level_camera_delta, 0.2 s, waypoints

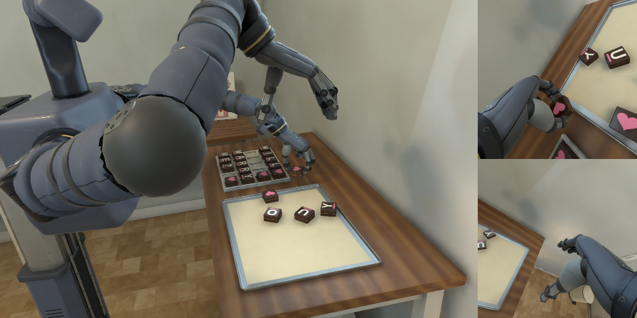R 82 194 607, 0 100 0, 100 0 5, 96, tips 15 -12 123, 21 106 124, 4 106 125, -13 107 122, -28 104 102. L 143 526 1051, -1 100 1, -93 -1 36, 38, tips 15 -20 124, 24 -72 125, 6 -72 125, -10 -41 61, -21 -40 55. Camera 601, -4 41 91, 99 10 0

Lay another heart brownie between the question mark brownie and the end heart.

R501500499 L477502517499535500486t500497500i499501499m500502499r500500500l500500500
